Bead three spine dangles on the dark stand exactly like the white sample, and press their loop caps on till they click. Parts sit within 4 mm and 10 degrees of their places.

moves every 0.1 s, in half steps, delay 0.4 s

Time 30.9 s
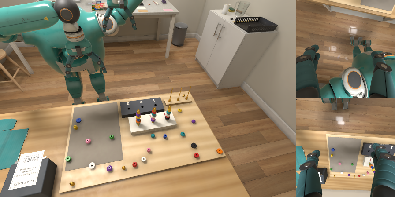C548 R437600378500600500595500532126t500425646i512574647m488574647e365553365 L466575436499600500406499467126t500575645i512426647m488426647e502536499

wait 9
Rt500501500i500499500m500499500 Lt500499500i500501500m500501500
R500498500t500509500i500491500m500491500 L500498500t500491500i500509500m500509500
Rt500512500i500488500m500488500 Lt500488500i500512500m500512500
R500498500t500511500i500489500m500489500 L500498500t500489500i500511500m500511500
Rt500508499i500490499m500490499 Lt500491500i500511500m500511500
Rt500507500i500489500m500489500 Lt500493500i500511500m500511500
Rt500506500i500489500m500489500 Lt500494500i500511500m500511500
Rt500506500i500488500m500488500 Lt500494500i500511500m500511500
Rt500507500i500489497m500489497 Lt500494500i500511500m500511500 B500501500
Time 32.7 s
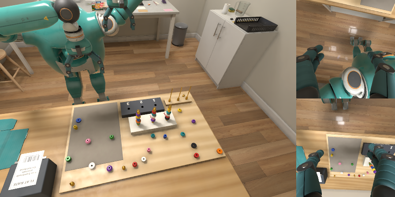C548 R437599378500600500595500532109t500436646i512562647m488562647e365553365 L466575436499600500406499467110t500564646i512437647m488437647e502536499

Rt500507500i500489493m500489493 Lt500493500i500511500m500511500 B502503500
Rt500508500i500488487m500488487 Lt500492500i500511500m500511500 B504507499
Rt500509497i500488486m500488486 Lt500491500i500512500m500512500 B505511498
Rt500509494i500489490m500489490 Lt500491500i500512500m500512500 B507515497
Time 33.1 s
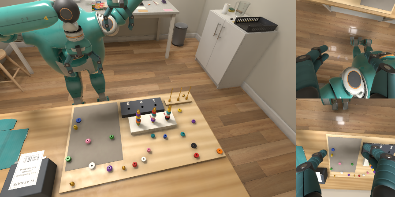C548 R437599378500600500595500532089t500444646i512550647m488550647e365553365 L466574436499600500406499467089t500556646i512450647m488450647e502536499

Rt500509491i500491495m500491495 Lt500491500i500505500m500505500 B509519497
Rt500510488i500497499m500497499 Lt500491500i500506500m500506500 B511522497
Rt500511489i500497500m500497500 Lt500489500 B512525496
Rt500510492 Lt500498499i500502499m500502499 B514528496
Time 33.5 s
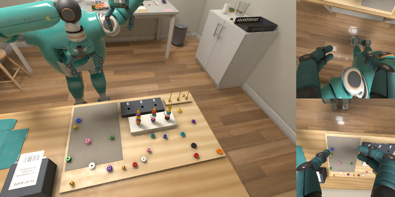C548 R439599377500600500595500532064t500453645i512534635m488534635e367553365 L469574435499600500406500467068t500548646i512462647m488462647e505536498

Rt500507497 Lt500490498i500510498m500510498 B515531496
Rt500497504i500498499m500498499 Lt500495500i500501500m500501500 B516533495
Rt500501503i500494498m500494498 Lt500491498i500506499m500506499 B517535494
Rt500503499i500499500m500499500 Lt500499501i500497501m500497501 B518536494
